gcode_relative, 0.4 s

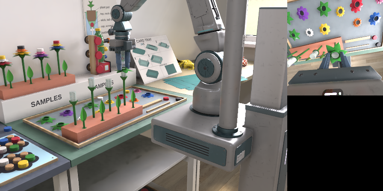R 479 43 1006, 0 0 -100, -7 -100 0, 33. Base. Camera -443 908 1267, 65 -70 -30, -74 -68 -1

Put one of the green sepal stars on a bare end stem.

G91 G1 X-0.2 Y0.1 Z-24.5 A0.0 B0.0 C0.0 S30.6
